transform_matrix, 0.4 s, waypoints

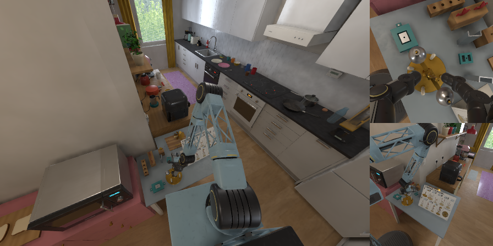R 467 169 184, 20 39 -90, 95 -29 8, 38, tips 0 -32 176, 30 124 157, 0 29 178, -30 124 157. Base. Camera 17 183 1237, 66 -17 -73, -25 -97 0
matrix: 0.228 0.953 0.198 0.467 0.874 -0.290 0.390 0.169 0.429 0.084 -0.899 0.184; gripper: 0.038; thumb: 0.000 -0.032 0.176; index: 0.030 0.124 0.157; middle: 0.000 0.029 0.178; ring: -0.030 0.124 0.157
base: 0.000 0.000 0.000

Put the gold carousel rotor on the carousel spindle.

matrix: 0.232 0.954 0.192 0.484 0.873 -0.291 0.391 0.161 0.429 0.077 -0.900 0.284; gripper: 0.036; thumb: 0.000 -0.031 0.177; index: 0.030 0.125 0.157; ring: -0.030 0.125 0.157
